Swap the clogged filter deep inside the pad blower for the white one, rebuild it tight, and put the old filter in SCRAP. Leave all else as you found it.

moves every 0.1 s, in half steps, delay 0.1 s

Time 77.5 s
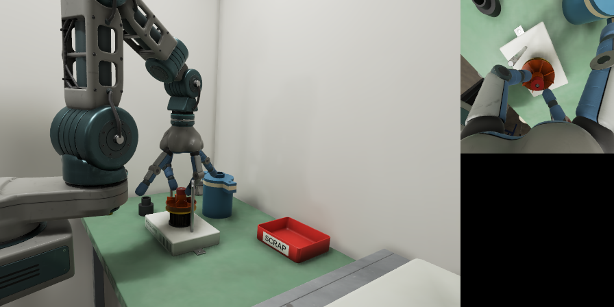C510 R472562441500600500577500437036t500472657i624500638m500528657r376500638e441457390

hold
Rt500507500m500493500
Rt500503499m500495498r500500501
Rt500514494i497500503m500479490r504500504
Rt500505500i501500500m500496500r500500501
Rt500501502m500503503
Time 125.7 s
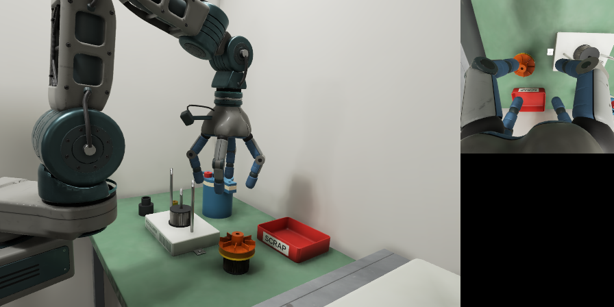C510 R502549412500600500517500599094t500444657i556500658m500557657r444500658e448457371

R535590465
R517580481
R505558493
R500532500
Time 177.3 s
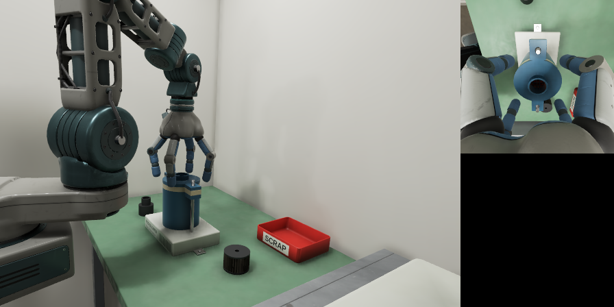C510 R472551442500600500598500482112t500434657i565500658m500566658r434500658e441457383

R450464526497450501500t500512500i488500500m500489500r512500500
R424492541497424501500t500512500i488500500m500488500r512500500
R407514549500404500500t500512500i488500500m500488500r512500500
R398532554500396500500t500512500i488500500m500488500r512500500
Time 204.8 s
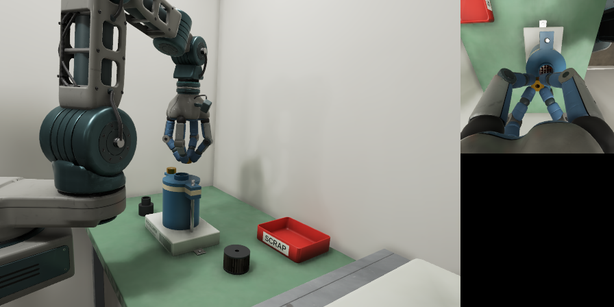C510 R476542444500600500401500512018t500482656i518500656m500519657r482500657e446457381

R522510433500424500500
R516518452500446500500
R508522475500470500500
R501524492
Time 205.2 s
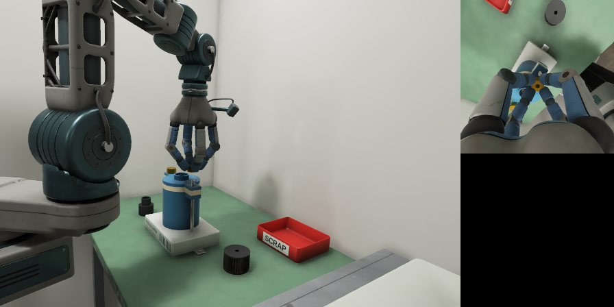C510 R481545429500600501410500456018t500482656i518500656m500519657r482500657e444457371

R500522500
R500518500
R500510500
hold
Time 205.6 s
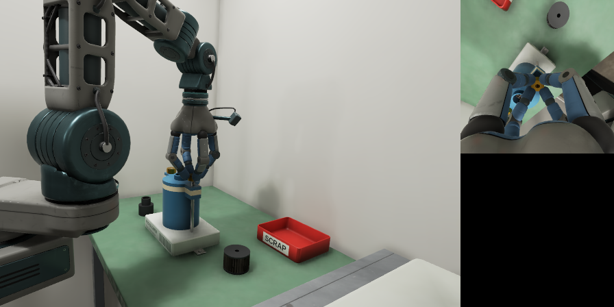C510 R481549428500600500412500452018t500482656i518500656m500519657r482500657e445457372

hold
hold
R500506500
R502514501500504500500
R502512501500524500500
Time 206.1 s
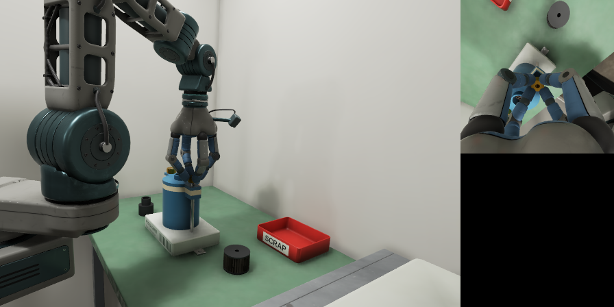C510 R481550428500600500412500452018t500482656i518500656m500519657r482500657e445457372

R500504500500548500500
R500502500500580500500
R500502500500604500500
R500502500500616500500
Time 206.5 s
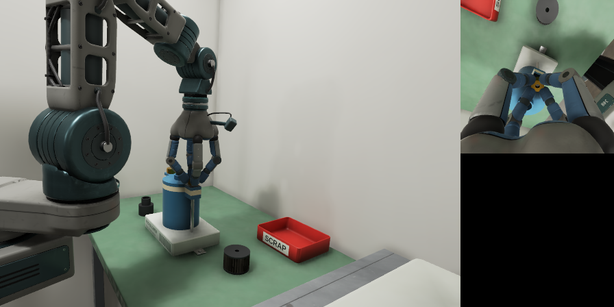C510 R481551428500600500401500484017t500482656i518500656m500519657r482500656e445457373

R500502500500618500500
R500502500500618500500e499502502
R500502500499618502500
R500502500499618502500
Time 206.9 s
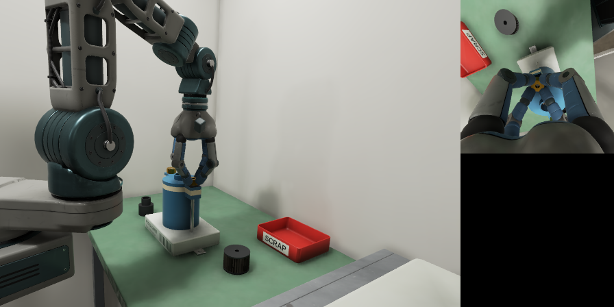C510 R481551428500600500422500562017t500482656i518500656m500519656r482500656e444457373

R500502500500618500500
R500500500500616500500
R500502500500616500500
R500502500499616502500
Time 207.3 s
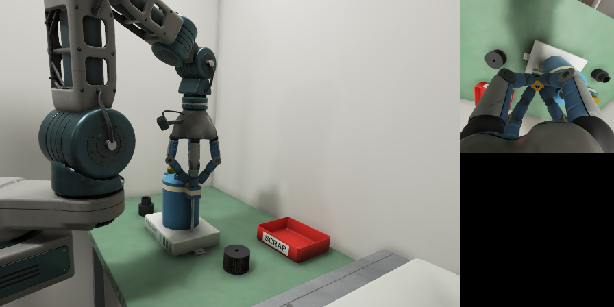C510 R481551428500600501496499600018t500482656i518500656m500519657r482500656e442457374

R500502500500618500500
R500502500500618500500
R500502500500616500500e492500509
R499502502500616500500
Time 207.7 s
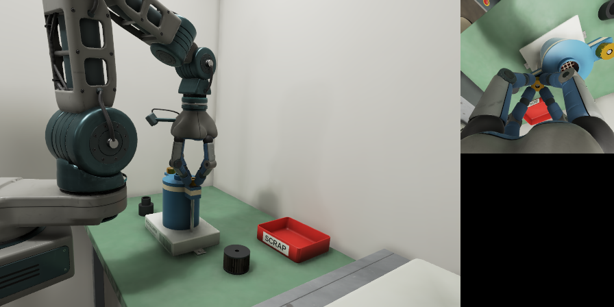C510 R481551428500600500572500569017t500482656i518500656m500519656r482500656e440457376

R500502500500616500500
R499502502500616500500
R500502500500616500500
R500502500500616500500
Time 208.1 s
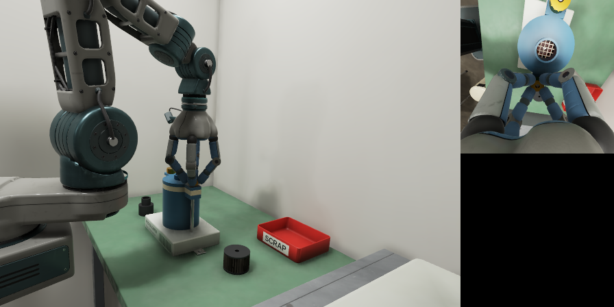C510 R481552428500600500600500492017t500482656i518500656m500519657r482500656e437457379

R500502500500618500500e487502516
R502502501500618500500
R502502501500616500500
R500502500500616500500
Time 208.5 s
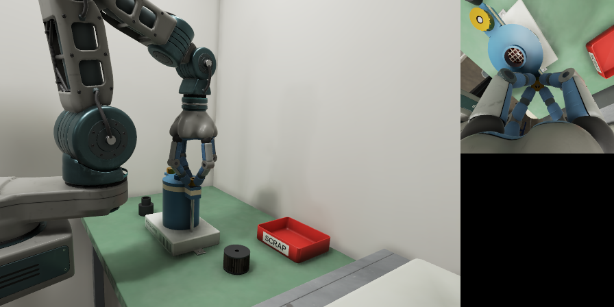C510 R481552428500600500559500420017t500482656i518500656m500519656r482500656e433458383

R500502500500612500500t500507497i489500495m500487494r512500494
R500502500500592500500t500502499i496500498m500496498r504500498
R500502500500564500500t500499500i501500500m500501500r499500500
R500502500500514500500t500497500i503500500m500503500r497500500e502500496
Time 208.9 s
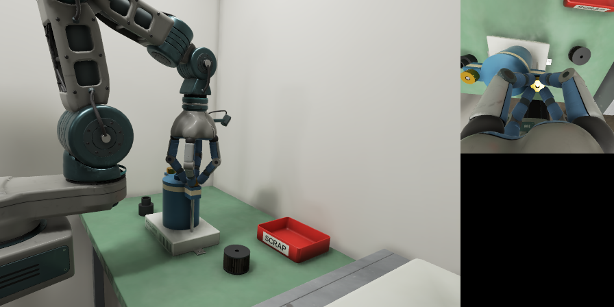C510 R481552428500600500493500400018t500482656i519500656m500519657r482500656e429458388

R500500500500464500500t500495500i505500500m500505500r495500500
R501500498500420500500t500490500i509500500m500509500r491500500
R500500500500394500500t500492501m500507501
R500500500500382500500i505500501r495500501
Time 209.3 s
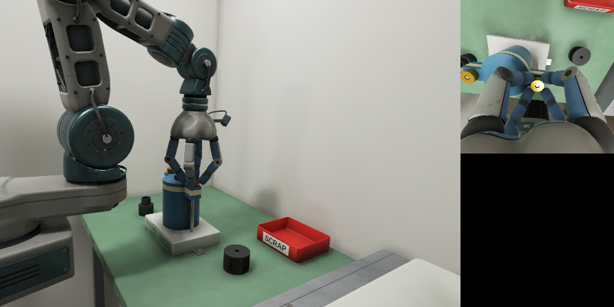C510 R481552428500600500503500400029t500476657i524500657m500524657r477500657e430458386

R503500499500380500500
R500500500500380500500
R500500500502382501500
R500500500502382501500
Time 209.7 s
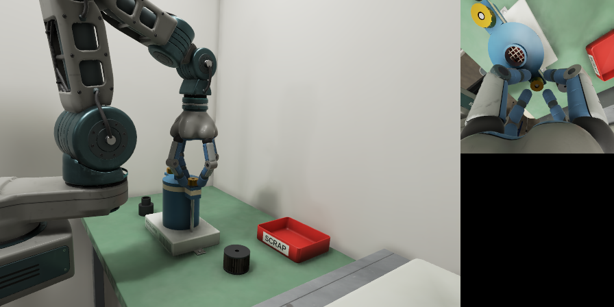C510 R481552428500600499578500438038t500471658i529500657m500529658r471500658e434458382

R501500498500382500500e522498479
R500500500500380500500
R500500500500382500500
R500500500500382500500
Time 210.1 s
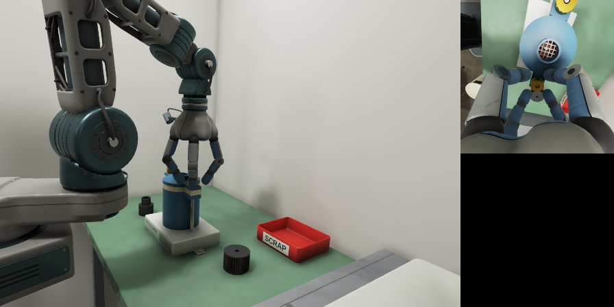C510 R481552428500600500598500519038t500471658i529500658m500529658r471500658e439457378

R500498500500382500500
R500500500500380500500
R500500500500380500500
R500500500500382500500
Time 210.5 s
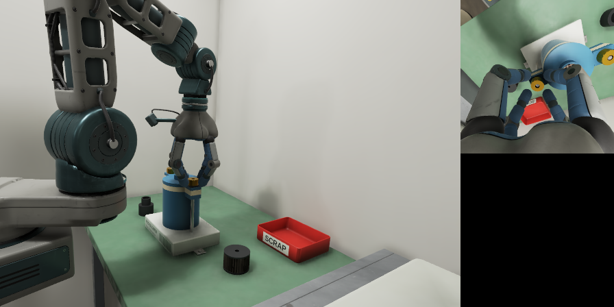C510 R481552428500600500549500587038t500471658i529500658m500529658r471500658e441457376

R500500500500382500500
R500500500500382500500
R500500500500382500500
R500500500500380500500
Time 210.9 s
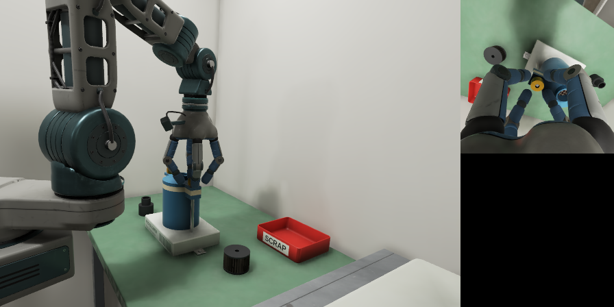C510 R481552428500600500475500597038t500471658i529500658m500529658r471500658e443457374

R500500500500380500500
R500500500500382500500
R500500500501382498500t500506500i494500500m500494500r506500500
R500498500501380498500t500503499i498500499m500498499r502500499
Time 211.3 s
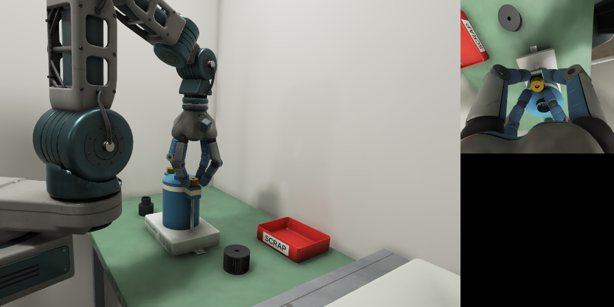C510 R481552428499600500406500534038t500471658i529500658m500529658r471500658e445457374

R500500500500384500500t500505498i492500497m500491497r508500497
R500500500500406500500t500505500i495500500m500495500r505500500
R500500500500432500500t500503501i493500501m500497501r503500501
R500498500500462500500t500502501i498500501m500498501r502500501
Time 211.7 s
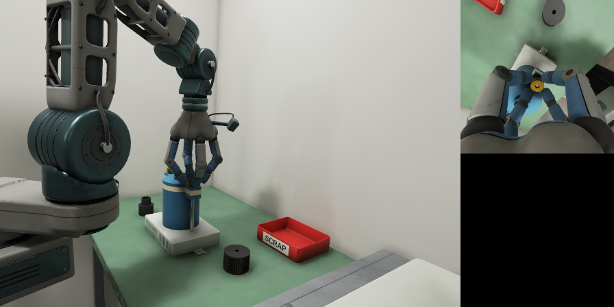C510 R481552428500600500407500462028t500476656i524500656m500523656r477500656e446457373

R500500500t500504500i496500500m500496500r504500500
Rt500502499i497500499m500497499r503500499
Rt500506497i490500496m500491496r509500496
R500500500500504500500t500509495i485500492m500486492r514500492
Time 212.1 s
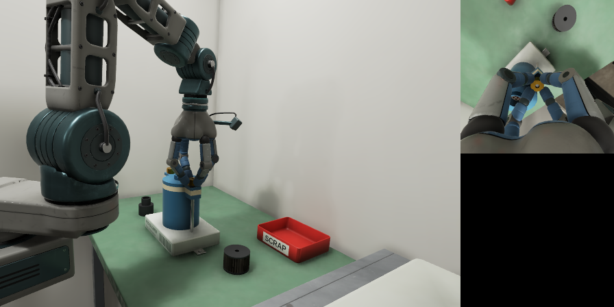C510 R481552428500600500419500441021t500480657i520500657m500520657r480500657e446457373

R500500500500524500500i485500492m500485492r514500492
R500500500500550500500r514500493
R500498500500582500500
R500498500500606500500t500509496i484500492m500485492r515500492
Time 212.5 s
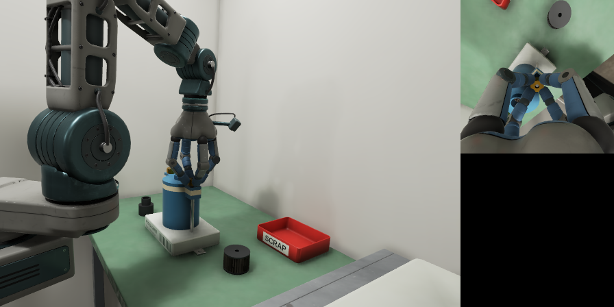C510 R481552428500600500410500457018t500481656i518500657m500518656r481500656e446457373

R500498500500616500500e500500500
R500498500500620500500
R500498500500620500500
R500498500500620500500
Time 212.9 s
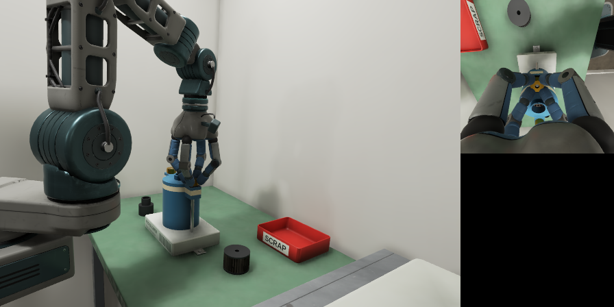C510 R481552428500600500406500535018t500482656i518500657m500518656r481500656e445457373

R500498500500618500500
R500498500500618500500
R500498500500620500500
R500498500500620500500
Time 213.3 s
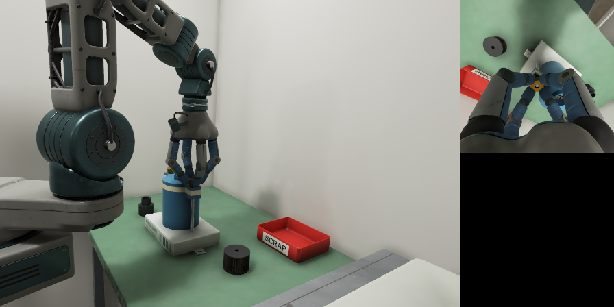C510 R481552428500600500466500594018t500481656i518500657m500518656r481500656e443457374

R500498500500620500500
R500498500500620500500
R500498500500618500500e495500507
R500498500500618500500
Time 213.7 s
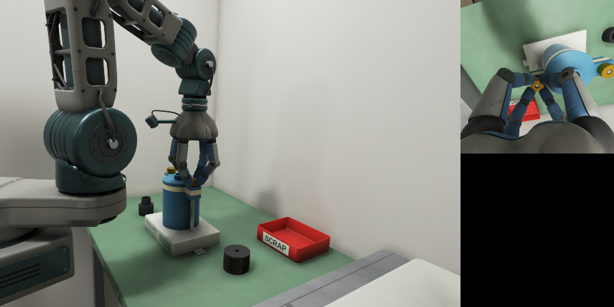C510 R481552428500600500551500586018t500481656i518500657m500518656r481500656e441457376

R500498500500618500500
R500498500500620500500
R500498500500620500500
R500498500500620500500
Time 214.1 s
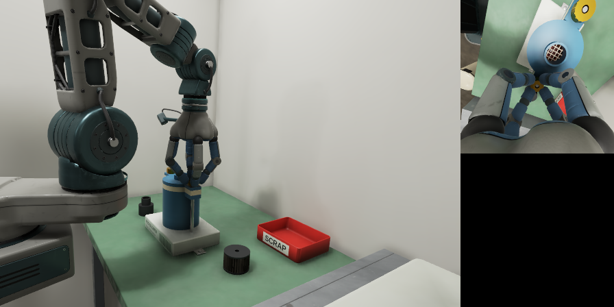C510 R481552428500600500598500518018t500481656i518500657m500518656r481500656e439457378

R500498500500618500500
R500498500500618500500
R500498500500620500500e483502514
R500498500500620500500
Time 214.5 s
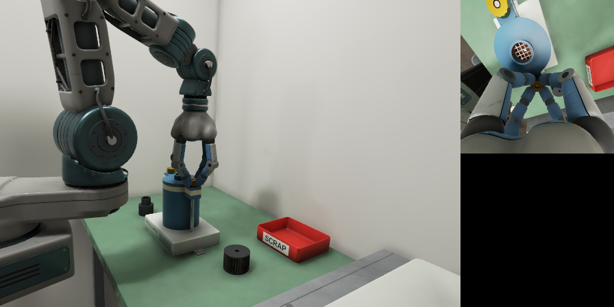C510 R481552428500600500584500445018t500481656i518500657m500518656r481500656e435457382

R500498500500618500500
R500498500500614500500t500506497i488500494m500489495r512500495
R500498500500594500500t500502499i496500498m500496498r504500498
R500498500500566500500t500499500i501500500m500501500r499500500
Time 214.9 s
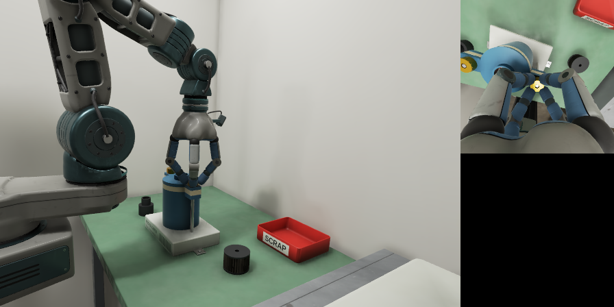C510 R481552428500600500512500401018t500481656i518500657m500518656r481500656e431458386

R500500500498514499500t500497500i503500500m500503500r497500500
R500500500498462499500t500495500i505500500m500505500r495500500e510500487
R500500500500420500500t500491500i509500500m500508500r491500500
R500500500500394500500t500493501r493500501
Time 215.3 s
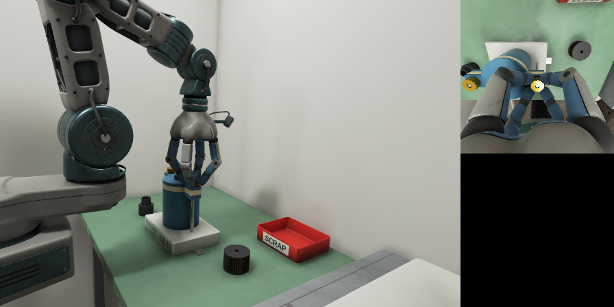C510 R481552428500600500487500401024t500478656i521500657m500522657r478500657e430458387

R500500500500384500500
R500500500500382500500m500502501
R500500500502380501500
R500500500500380500500
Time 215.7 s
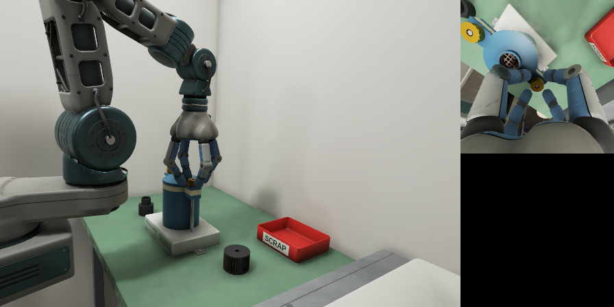C510 R481552428500600500554500416037t500471657i529500657m500528657r472500657e434458383

R500500500500382500500
R500500500500382500500e523498482
R500500500500382500500
R501500498500380500500
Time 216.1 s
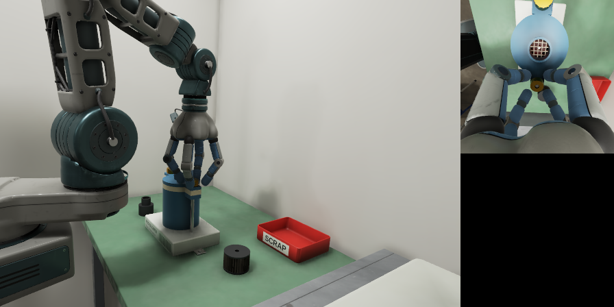C510 R481552428500600500600500498038t500471657i529500657m500529658r472500657e438457379

R500498500500380500500
R500498500500382500500
R500500500500382500500
R500500500500382500500
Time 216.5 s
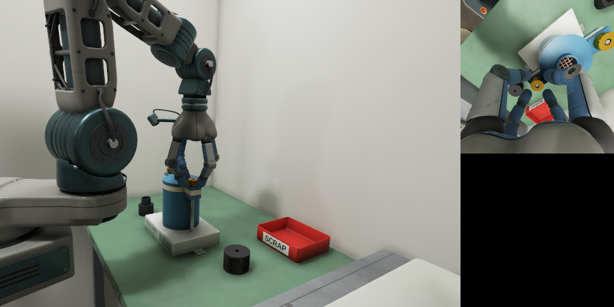C510 R481552428500600500574500567038t500471657i529500657m500529658r472500657e441457376

R500500500500382500500
R500500500500380500500
R500500500500380500500
R500500500498382499500
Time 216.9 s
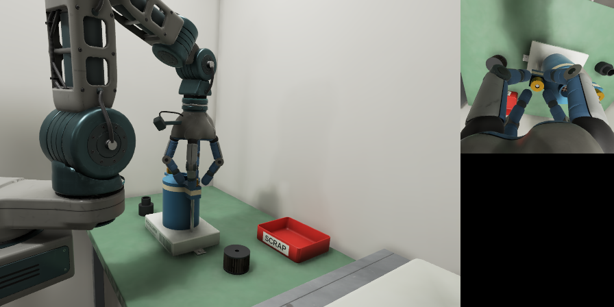C510 R481552428500600500486500599038t500471657i529500657m500529658r472500657e443457375

R500500500498382499500
R499500502500382500500
R500500500500380500500
R500500500500380500500t500505500i495500500m500493500r506500500
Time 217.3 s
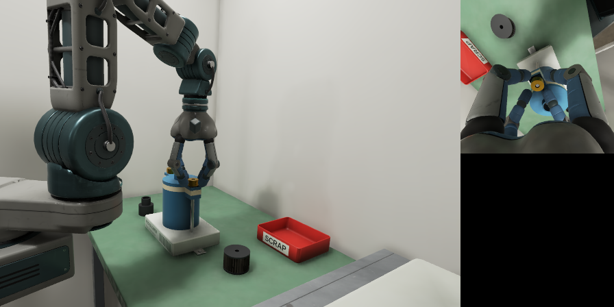C510 R481552428500600500415500553038t500471657i529500657m500529658r472500657e445457374

R500500500500382500500t500511500i489500500m500488500r511500500
R500500500500386500500t500511500i489500500m500492500
R500500500500404500500t500505500i496500500m500494500r505500500
R500500500500430500500t500499500i499500500m500499499r501500500
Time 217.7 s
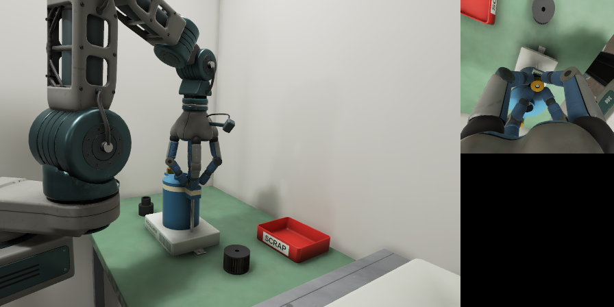C510 R481552428500600500404500471022t500480658i521500657m500521658r479500658e446457373

R500500500502464501500t500504498i494500497m500491496r507500497
R500498500502488501500t500509496i487500494m500485493r514500493
Rt500513494i482500491m500480490r519500490
hold
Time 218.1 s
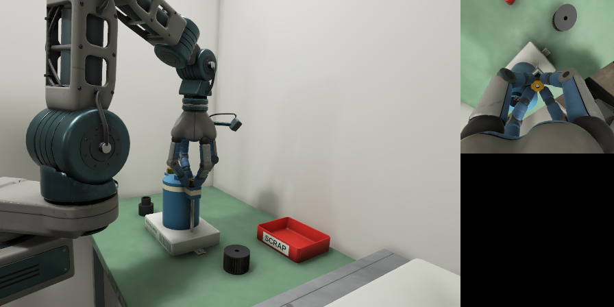C510 R481552428500600500419500441019t500481657i520500657m500519658r481500657e446457373

R500498500r517500491
hold
hold
R500496500
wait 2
R500496500500524500500
R500496500500552500500
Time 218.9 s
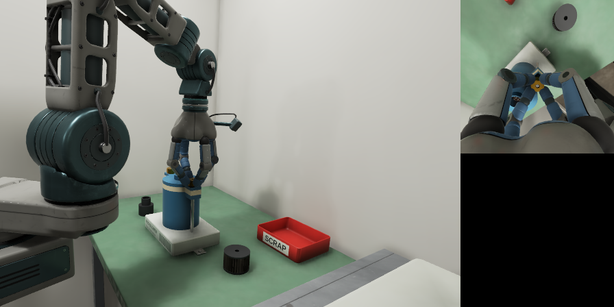C510 R481552428500600500419500442018t500482657i519500657m500518657r482500657e446457373

R500496500500582500500
R500496500500604500500
R500496500498616499500e500500500
R500496500498620499500
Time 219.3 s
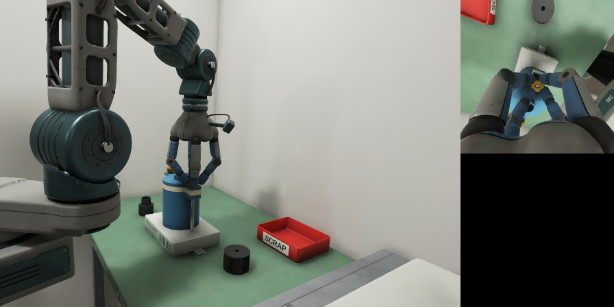C510 R481552428500600500400500492018t500482657i519500657m500518657r482500657e445457373

R500496500500620500500
R500498500500620500500
R500496500500620500500
R500496500500620500500
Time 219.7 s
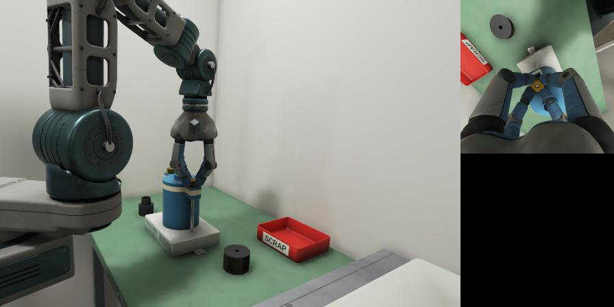C510 R481552428500600500423500563018t500482657i519500657m500518657r482500657e445457374

R500498500500618500500
R500496500500618500500
R500496500500620500500
R499496502500620500500
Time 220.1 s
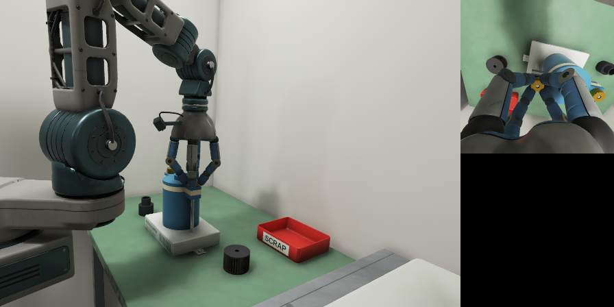C510 R481552428500600500509500600018t500482657i519500657m500518657r482500657e443457375

R499496502500618500500
R499496502500618500500e491500507
R499496502500620500500
R500496500500620500500
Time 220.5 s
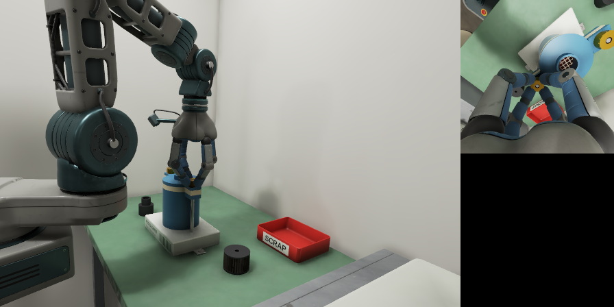C510 R481552428500600500582500557018t500482657i519500657m500518657r482500657e440457377

R499496502500618500500
R499496502500618500500
R500496500500620500500
R502496501500620500500e485502511
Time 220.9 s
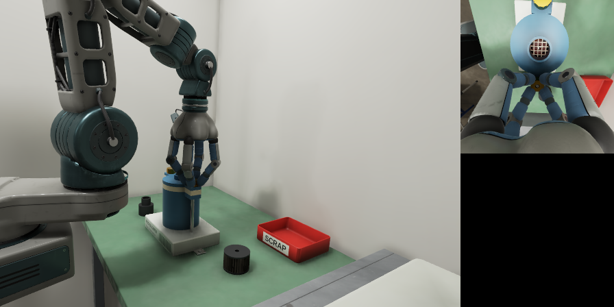C510 R481552428500600500597500475018t500482657i519500657m500518657r482500657e437457380

R502496501501618498500
R502496501501618498500
R499496502500620500500
R502496501500616500500t500508496i488500494m500486493r513500494
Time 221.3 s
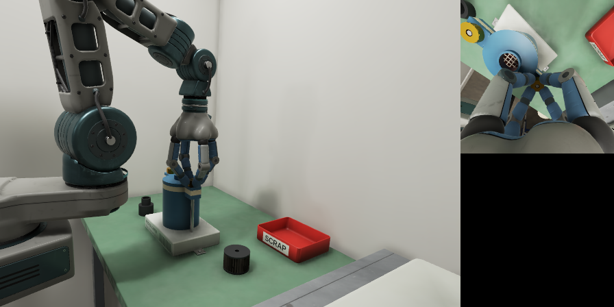C510 R481552428500600500543500410018t500482657i519500657m500518657r482500657e433458383

R502496501500594500500t500503499i496500498m500495498r504500498
R500496500500566500500t500499500i501500500m500501500r499500500
R500498500500514500500t500497500i503500500m500503500r497500500e501498498
R500498500498462499500t500495500i505500500m500505500r495500500
